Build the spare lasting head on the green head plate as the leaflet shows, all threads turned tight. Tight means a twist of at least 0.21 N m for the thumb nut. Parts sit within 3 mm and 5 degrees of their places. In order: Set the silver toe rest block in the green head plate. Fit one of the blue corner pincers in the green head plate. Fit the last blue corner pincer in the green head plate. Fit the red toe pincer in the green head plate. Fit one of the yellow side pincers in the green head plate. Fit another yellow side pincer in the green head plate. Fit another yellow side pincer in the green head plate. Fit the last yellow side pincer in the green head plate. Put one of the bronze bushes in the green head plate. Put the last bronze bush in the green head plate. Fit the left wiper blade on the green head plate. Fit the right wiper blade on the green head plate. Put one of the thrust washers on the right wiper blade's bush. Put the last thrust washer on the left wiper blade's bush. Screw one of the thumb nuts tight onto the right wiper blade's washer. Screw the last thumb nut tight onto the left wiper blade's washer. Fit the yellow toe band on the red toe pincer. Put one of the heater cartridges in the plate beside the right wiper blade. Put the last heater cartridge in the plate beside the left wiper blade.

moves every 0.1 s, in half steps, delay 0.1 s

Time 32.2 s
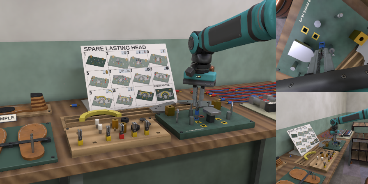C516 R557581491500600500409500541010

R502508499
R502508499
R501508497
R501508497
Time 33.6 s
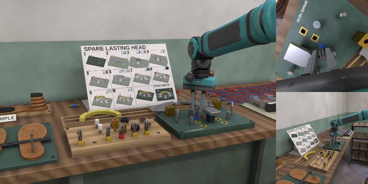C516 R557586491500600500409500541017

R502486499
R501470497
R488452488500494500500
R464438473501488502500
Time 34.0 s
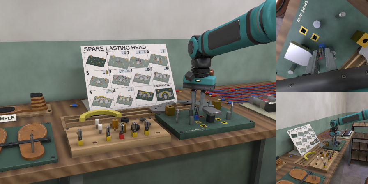C516 R556581491500600500408500540017

R432444454500478500500
R404464434500468500500
R388484422500462500509
R381492417501460502500
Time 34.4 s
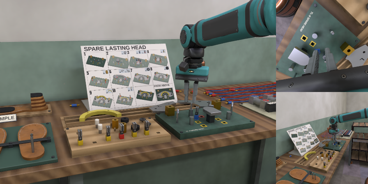C516 R543574482501600500403501526017

R380492417500460502500
R380492415500460502500
R379494416500460500500
R379494417498460502500
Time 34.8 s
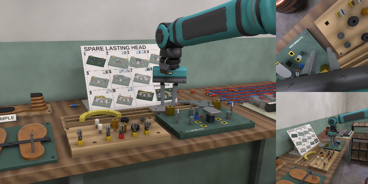C516 R518573465501600501400501497026

R380492419498462502500
R387492421500464502500
R397494430500468502500
R414496441500472502500
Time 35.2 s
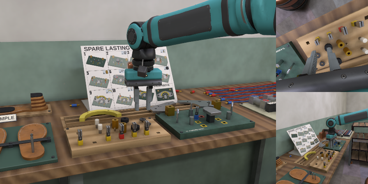C516 R497572451501600500403501474026

R437502456499478502500
R463510472
R482514485499494502500
hold
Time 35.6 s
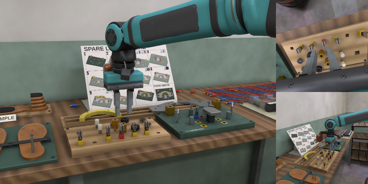C516 R488574445500600500407500464026

hold
hold
R503510499
R503524499
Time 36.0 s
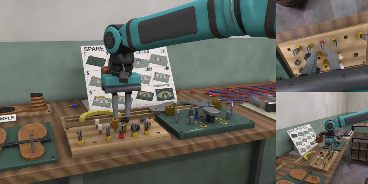C516 R488576445500600500407500464026

R501538498
R501542498
R501536498
R501526498
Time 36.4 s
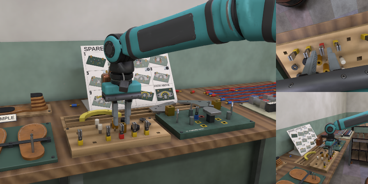C516 R488583445500600500407500464026

hold
R503504497500500500474
hold
hold
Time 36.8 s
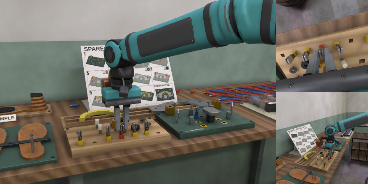C516 R488585445500600500407500464010

R501496498
R501494498
R501484498
R501468498
R501448498
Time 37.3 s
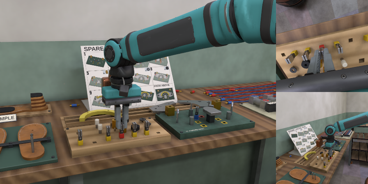C516 R488582445500600500407500464010

R504430500
R518412509500508500500
R536406523500522500500
R569430545500542500500
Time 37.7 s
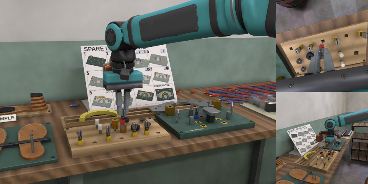C516 R492566448499600500404499472010

R595462562500556500500
R615488575500566498500
R618496577500570498500
R620498578502570498500
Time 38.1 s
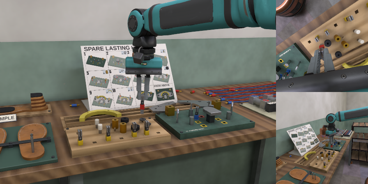C516 R509564460499600499400499508010

R619498578502570498500
R620498580502570498500
R620498579501570497500
R619498578502570499500
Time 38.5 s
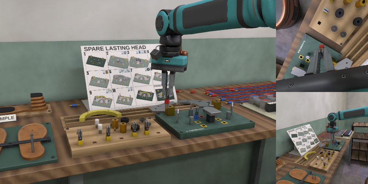C516 R534564477500600500417500556010

R619498578502570499500
R618498579502570499500
R616502578500568497500
R601522566501560498500
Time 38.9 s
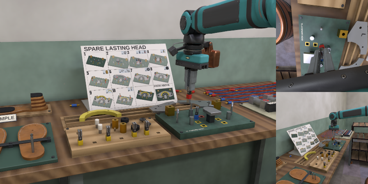C516 R555564491500600500449500586010

R579542550500546500500
R547560530500528500500
R521564512
R506554500
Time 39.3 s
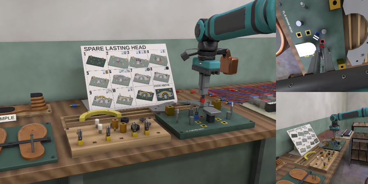C516 R563575497500600500464500593010

R503536497
R503518499
R501506498
hold
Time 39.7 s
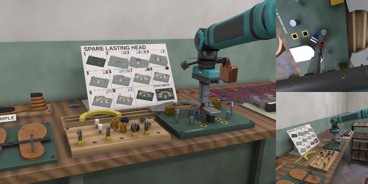C516 R563579497500600500464500593010

hold
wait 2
R503500499
R503506499
R501508498
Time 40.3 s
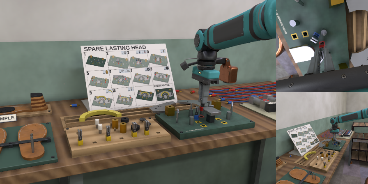C516 R563579497500600500464500593010

R501510498
R501508498
R501508498
R501508498
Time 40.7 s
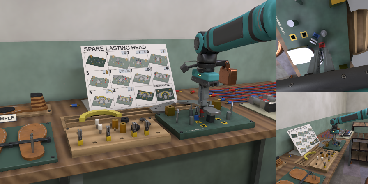C516 R563582497500600500464500593010

R501508498
R503508499
R503508497
R501508496
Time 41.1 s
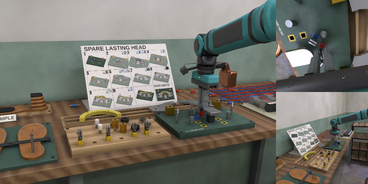C516 R563584497500600500464500593010

R501508498
R501504498
hold
hold
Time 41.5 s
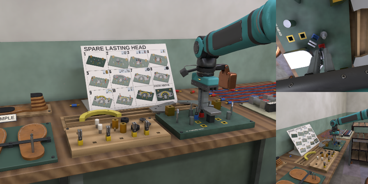C516 R563585497500600500464500593010

R501498496500500500510
R501498498500500500507
hold
R501498498
R501488496
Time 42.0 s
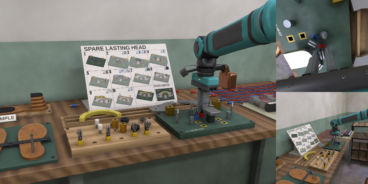C516 R563585497500600500464500593017

R501470496
R488452487500490500500
R465438469500470500500
R434444445500446500500
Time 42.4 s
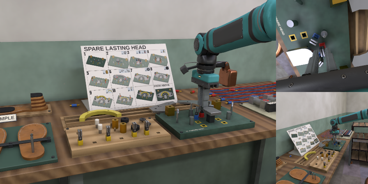C516 R562580496500600500461500592017

R408462423502424501500
R393482411500412500509
R388490407500408500500
R387492406499406501500
